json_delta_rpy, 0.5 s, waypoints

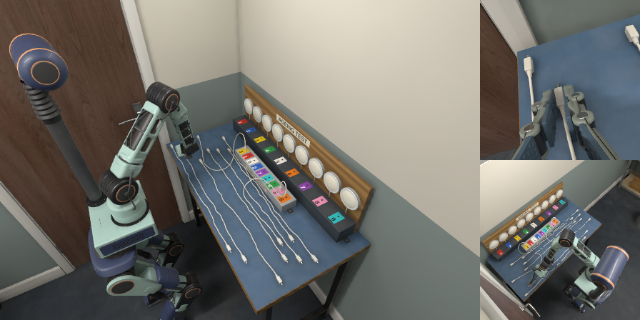R 365 399 22, 2 78 -63, 100 -2 0, 11. Base. Camera 117 -855 1024, 32 67 -66, 89 -46 -4

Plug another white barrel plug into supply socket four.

{"arm": {"position": {"x": 3.0, "y": -11.7, "z": 31.2}, "rotation": {"roll": -3.9, "pitch": -6.0, "yaw": 2.2}, "grip": 0.00}, "base": {"forward": -0.1, "left": -0.1, "turn_left": 0.0}}
